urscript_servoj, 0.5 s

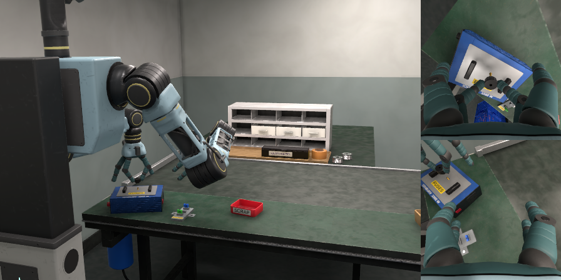R joints 19 25 -12 88 64 -75 34, 545 -163 132, 30 64 -71, 91 -42 0, 112, tips 19 -66 131, 19 66 131, -19 67 131, -19 -66 131. L joints 29 -11 -24 77 2 -107 166, 492 39 104, 0 0 -100, 77 -64 0, 112, tips 19 75 127, 19 -75 127, -19 -18 130, -19 18 130. Torso joints 742. Base. Camera -918 -730 591, 92 31 -22, 31 -95 -2
servoj([0.3262, 0.4345, -0.2166, 1.5356, 1.1252, -1.3023, 0.5972]) # right
rq_move(0) # right
set_thumb([0.019, -0.066, 0.131]) # right
set_index([0.019, 0.066, 0.131]) # right
set_middle([-0.019, 0.067, 0.131]) # right
set_ring([-0.019, -0.066, 0.131]) # right
servoj([0.5030, -0.1936, -0.4104, 1.3367, 0.0387, -1.8675, 2.9051]) # left
rq_move(0) # left
set_thumb([0.019, 0.075, 0.127]) # left
set_index([0.019, -0.075, 0.127]) # left
set_middle([-0.019, -0.018, 0.130]) # left
set_ring([-0.019, 0.018, 0.130]) # left
set_torso([0.742])
set_base([0.000, 0.000, 0.0000])

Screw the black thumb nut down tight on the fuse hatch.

set_thumb([0.019, -0.066, 0.132]) # right
set_middle([-0.019, 0.066, 0.131]) # right
set_ring([-0.019, -0.067, 0.131]) # right
servoj([0.4871, -0.1944, -0.4141, 1.3098, 0.0323, -1.8267, 2.9058]) # left
set_middle([-0.019, -0.001, 0.123]) # left
set_ring([-0.019, 0.001, 0.123]) # left
